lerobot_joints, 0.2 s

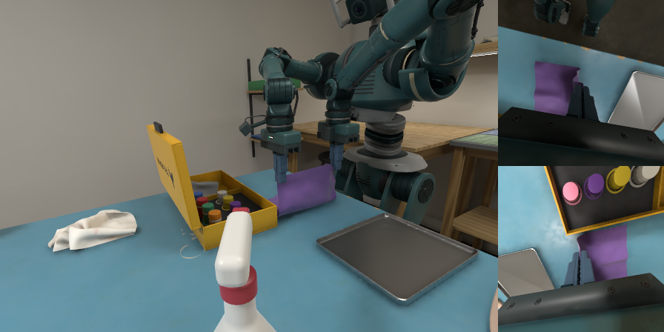R joints 101 -17 -117 55 -63 72 62, 475 134 118, 0 0 -100, 5 -100 0, 2. L joints 118 31 -128 137 -90 58 -79, 286 123 114, 1 0 -100, -5 100 0, 2. Torso joints 450. Base. Camera 792 669 338, -38 -88 -29, -91 41 -6
{"right_j1.pos": 100.6, "right_j2.pos": -17.3, "right_j3.pos": -117.4, "right_j4.pos": 54.7, "right_j5.pos": -63.0, "right_j6.pos": 72.2, "right_j7.pos": 62.4, "right_grip.pos": 2, "left_j1.pos": 117.5, "left_j2.pos": 31.5, "left_j3.pos": -127.7, "left_j4.pos": 137.2, "left_j5.pos": -90.2, "left_j6.pos": 58.5, "left_j7.pos": -79.0, "left_grip.pos": 2, "t1.pos": 450.3, "forward.pos": 0.0, "left.pos": 0.0, "turn_left.pos": 0.0}

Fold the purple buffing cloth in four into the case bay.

{"right_j1.pos": 96.9, "right_j2.pos": -20.3, "right_j3.pos": -116.3, "right_j4.pos": 49.8, "right_j5.pos": -65.8, "right_j6.pos": 72.6, "right_j7.pos": 62.2, "right_grip.pos": 0, "left_j1.pos": 114.0, "left_j2.pos": 35.8, "left_j3.pos": -129.1, "left_j4.pos": 138.2, "left_j5.pos": -95.5, "left_j6.pos": 59.9, "left_j7.pos": -79.8, "left_grip.pos": 4, "t1.pos": 448.2, "forward.pos": 0.0, "left.pos": 0.0, "turn_left.pos": 0.0}
